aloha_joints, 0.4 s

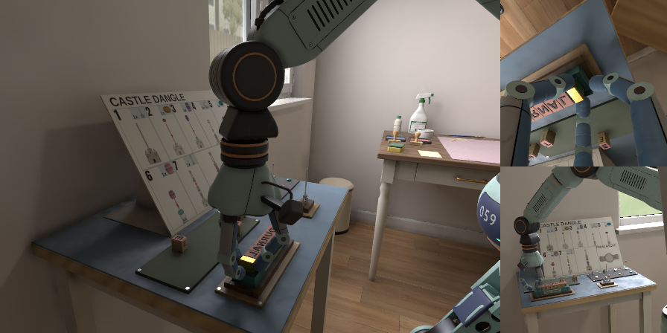R joints -22 51 73 -4 50 14, 554 228 48, 0 -1 -100, 98 18 -1, 22, tips 0 -21 146, 14 8 145, -17 10 146. Torso joints 283. Camera 512 582 296, 10 -95 -28, -99 -10 1
[-0.379, 0.887, 1.278, -0.074, 0.864, 0.244, 0.15, 0.000, -0.021, 0.146, 0.014, 0.008, 0.145, -0.017, 0.010, 0.146, 0.283]

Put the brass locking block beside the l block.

[-0.380, 0.886, 1.280, -0.074, 0.863, 0.244, 0.15, 0.000, -0.022, 0.146, 0.014, 0.008, 0.144, -0.016, 0.010, 0.146, 0.283]
